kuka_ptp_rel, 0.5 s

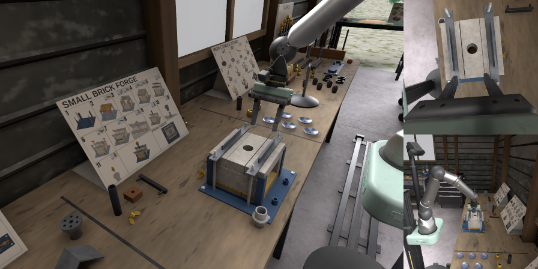R joints 31 22 49 121 2 38 -74, 449 146 174, 1 31 -95, 100 -4 0, 61. Torso joints 516. Base. Camera 245 837 556, 45 -72 -52, -85 -53 0

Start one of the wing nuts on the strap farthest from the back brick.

PTP_REL {A1 15.86, A2 14.72, A3 2.16, A4 -7.70, A5 3.37, A6 2.79, A7 -18.74}
